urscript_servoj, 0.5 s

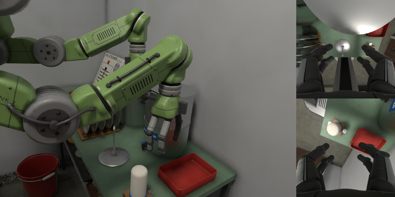R joints 4 -31 78 72 104 165 75, 425 -225 996, 0 0 -100, 90 43 0, 73, tips 18 -49 147, 18 41 147, -18 41 147, -18 -41 147. L joints -23 -13 92 39 115 156 -133, 474 22 1065, 2 -4 -100, 0 -100 4, 73, tips 18 48 147, 18 -40 147, -18 -40 147, -18 40 147. Torso joints 783. Base. Camera 96 -605 1319, 53 77 -36, 83 -55 6
servoj([0.0771, -0.5448, 1.3533, 1.2566, 1.8235, 2.8808, 1.3009]) # right
rq_move(107) # right
set_thumb([0.018, -0.049, 0.147]) # right
set_index([0.018, 0.041, 0.147]) # right
set_middle([-0.018, 0.041, 0.147]) # right
set_ring([-0.018, -0.041, 0.147]) # right
servoj([-0.4022, -0.2227, 1.5979, 0.6749, 2.0106, 2.7151, -2.3153]) # left
rq_move(108) # left
set_thumb([0.018, 0.048, 0.147]) # left
set_index([0.018, -0.040, 0.147]) # left
set_middle([-0.018, -0.040, 0.147]) # left
set_ring([-0.018, 0.040, 0.147]) # left
set_torso([0.783])
set_base([0.000, 0.000, 0.0000])

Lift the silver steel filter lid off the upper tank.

servoj([0.0287, -0.4837, 1.4559, 1.1018, 1.8201, 2.8910, 2.0423]) # right
rq_move(166) # right
set_thumb([0.018, -0.032, 0.147]) # right
set_index([0.018, 0.027, 0.146]) # right
set_middle([-0.018, 0.027, 0.146]) # right
set_ring([-0.018, -0.027, 0.146]) # right
servoj([-0.3681, 0.2460, 1.3911, 0.4082, 2.0100, 2.7061, -2.3465]) # left
rq_move(160) # left
set_thumb([0.018, 0.033, 0.145]) # left
set_index([0.018, -0.022, 0.144]) # left
set_middle([-0.018, -0.022, 0.144]) # left
set_ring([-0.018, 0.022, 0.144]) # left
set_base([0.000, 0.000, -0.0001])
